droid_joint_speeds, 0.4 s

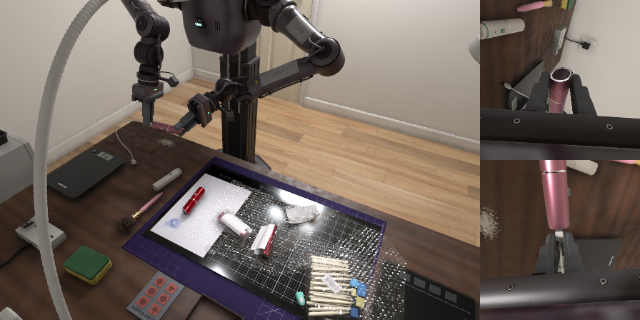R joints 113 1 -120 84 -60 10 -109, 545 33 179, 27 0 -96, 94 23 26, 9. L joints 61 63 -111 125 42 -42 -20, 519 140 166, 91 -24 -33, 37 14 92, 26. Torso joints 700. Camera 1142 709 716, -68 -38 -63, -50 87 1

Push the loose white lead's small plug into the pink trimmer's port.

[0.01, 0.01, 0.00, 0.00, 0.00, 0.01, -0.01, 1.00, 0.00, 0.00, 0.00, 0.00, 0.00, -0.01, 0.00, 1.00, 0.000]
